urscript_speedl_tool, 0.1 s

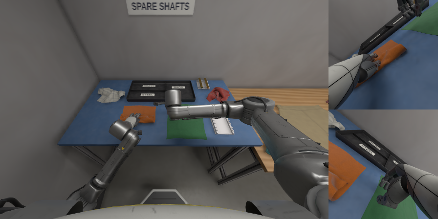R 27 555 494, 0 100 0, 1 0 100, 26, tips 15 30 134, 25 72 135, 6 72 135, -11 72 132. L -188 636 393, 0 100 8, -1 8 -100, 37, tips 31 -105 100, 29 -155 105, 5 -162 115, -19 -157 105. Base. Head 0 48. Camera 629, 0 75 67, 100 0 0

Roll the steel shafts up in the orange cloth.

speedl(in_tool([0.000, 0.000, 0.000, 0.00, 0.00, 0.00]), a=5) # right
rq_move(190) # right
set_thumb([0.000, 0.000, 0.000]) # right
set_index([0.000, 0.000, 0.000]) # right
set_middle([0.000, 0.000, 0.000]) # right
set_ring([0.000, 0.000, 0.000]) # right
speedl(in_tool([0.000, -0.002, -0.022, 0.00, 0.00, 0.00]), a=5) # left
rq_move(157) # left
set_thumb([-0.001, 0.003, 0.009]) # left
set_index([0.000, 0.000, 0.000]) # left
set_middle([0.000, 0.018, 0.018]) # left
set_ring([0.000, 0.000, 0.000]) # left
set_base([0.000, 0.000, 0.00])
set_head([0.00, 0.00])
